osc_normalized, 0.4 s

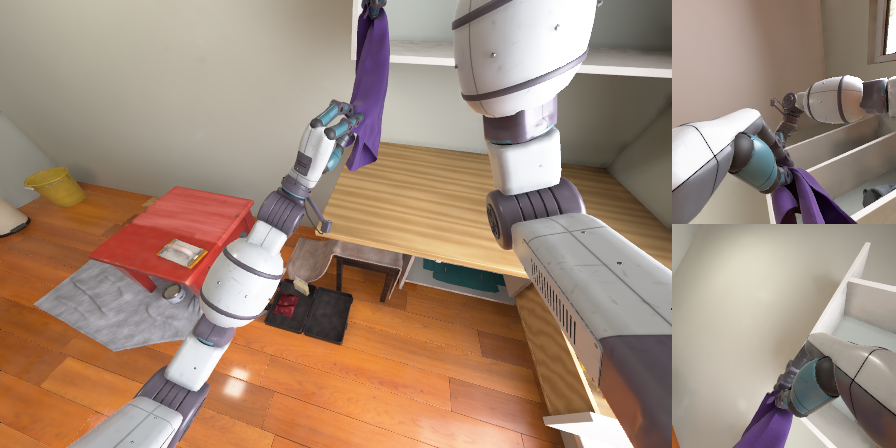R 854 -73 1341, 52 22 -82, 79 24 57, 0, tips 20 46 154, 31 61 154, 7 61 153. L 707 -35 1168, 75 -62 24, 30 0 -95, 0, tips 19 -46 154, 30 -62 155, 6 -61 154. Base. Head 0 46. Camera 228 0 1353, 69 0 -72, 0 -100 0

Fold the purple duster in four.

[0.146, 0.015, -0.202, 0.017, 0.052, 0.014, 1.00, 0.000, 0.000, 0.000, 0.000, 0.000, 0.000, 0.000, 0.000, 0.000, 0.011, 0.055, -0.027, 0.089, 0.207, 0.035, 1.00, 0.000, 0.000, 0.000, 0.000, 0.000, 0.000, 0.000, 0.000, 0.000, 0.000, 0.000, 0.000, 0.000, 0.000]
